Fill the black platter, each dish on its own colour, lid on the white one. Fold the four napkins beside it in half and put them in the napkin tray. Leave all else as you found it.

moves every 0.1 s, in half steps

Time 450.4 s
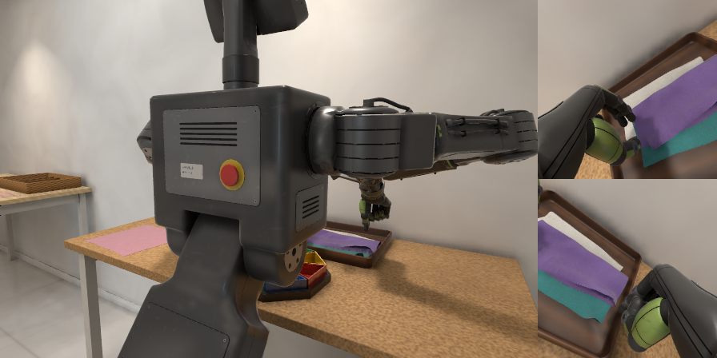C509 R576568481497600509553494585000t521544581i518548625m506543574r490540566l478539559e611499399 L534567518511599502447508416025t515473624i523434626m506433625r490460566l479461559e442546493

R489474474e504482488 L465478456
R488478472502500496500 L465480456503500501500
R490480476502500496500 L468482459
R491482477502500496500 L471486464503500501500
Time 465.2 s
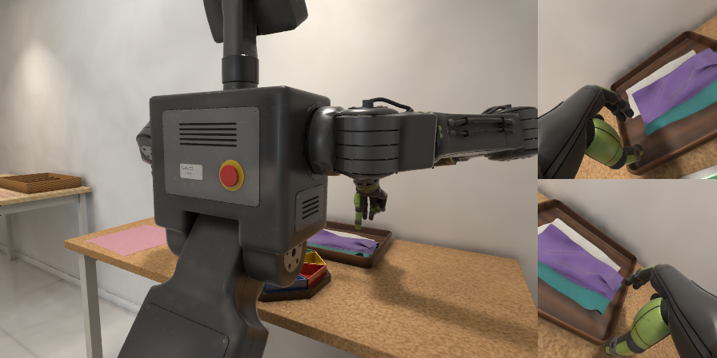C509 R571562476500599511553490584084t515499624i524596626m506599625r490540566l478538559e612498398 L521562506512599509447514416043t515482624i523425625m506424625r490460566l479461559e432547492

R504508526t500514500i500490499m500488500e493498519
R507510531t500513500i500489500m500488500
R509512537t499514500i500489500m500488500
R507514538498500501500t500512500i500488500m500488500
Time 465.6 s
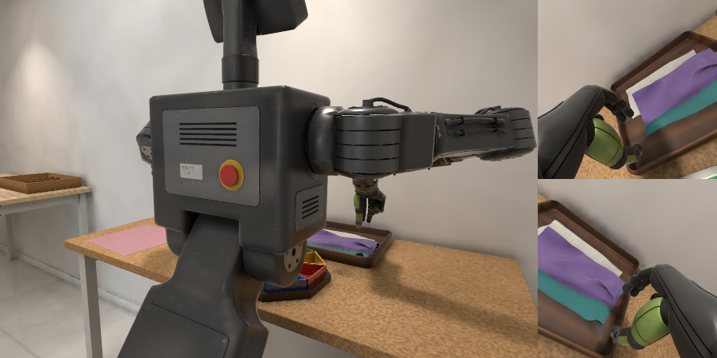C509 R573565483500599511552490585052t515516624i524582625m506583625r490540566l478538559e610499402 L521562506512599509447514416043t515482624i523425625m506424625r490460566l479461559e432547492

R507514538t500509500i500488500m500488500
R510514539t500508500i500488500m500488500
R508514540501500502500t500504500
R508512540t501508498i499495499m500496499r500500499l501501499
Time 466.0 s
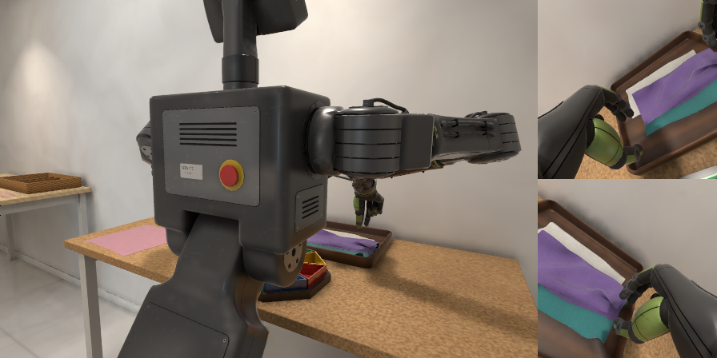C509 R575569491499599510553492585027t515526624i524568626m506569625r490540566l478538559e608501407 L521562506512599509447514416043t515482624i523425625m506424625r490460566l479461559e432547492

R508514540t500503500i500496500m500495500r500501500l500501500
R509516537500500500500t501509498i500494499m500495499r500500499l500500499
R508522532t502519493i499489497m500489496r500500497l500500498
R506528529t500503499i500498499m500498499r500500499l501500500
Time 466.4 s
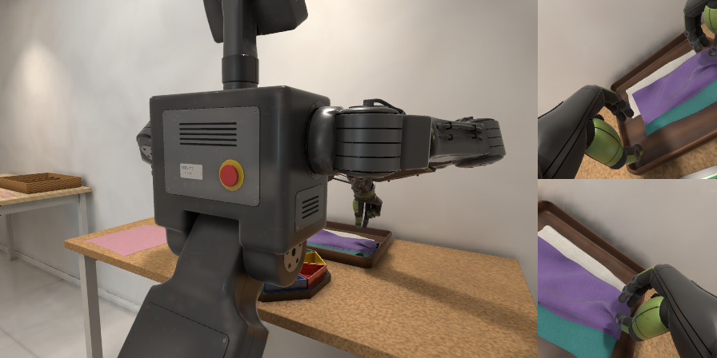C509 R577573500499600510552492585008t516538622i523560624m506562624r490540565l478539558e604503413 L521562506512599509447514416043t515482624i523425625m506424625r490460566l479461559e432547492

R504534521501500502500t499491503i501504502m500503502r500500501l501500501
R503536517i501506502r500500502
R504534510t499493502l500500501
R501530506
